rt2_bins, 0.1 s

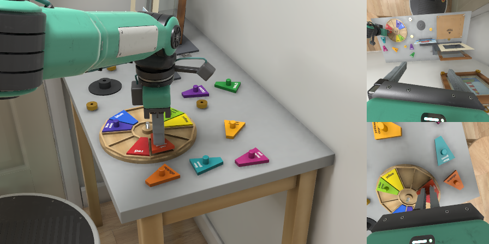R 467 -289 839, -1 0 -100, -7 -100 0, 11. L 517 86 1308, 0 0 -100, 0 100 0, 110. Camera 425 -1093 1383, 9 84 -54, 99 -13 -2

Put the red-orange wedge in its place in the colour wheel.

0 128 128 128 128 128 128 255 128 128 128 128 128 128 0
